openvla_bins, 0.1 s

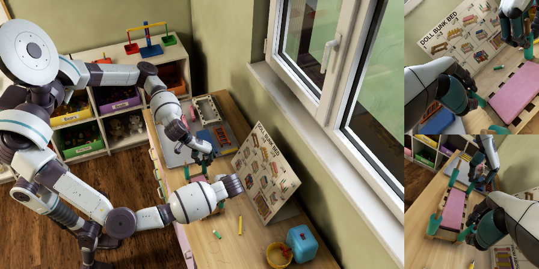R 87 285 1725, 3 72 70, -12 -69 72, 15, tips 21 39 153, 34 74 154, 8 75 154. L 7 139 1873, 5 69 72, -100 9 -2, 14, tips 22 -40 152, 33 -74 154, 8 -76 154. Base. Camera 1564, -5 -70 -71

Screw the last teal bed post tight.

128 128 128 130 151 151 0 128 127 128 128 128 128 128 128 128 128 128 128 129 151 151 0 128 129 128 128 128 128 128 128 128 128 128 128
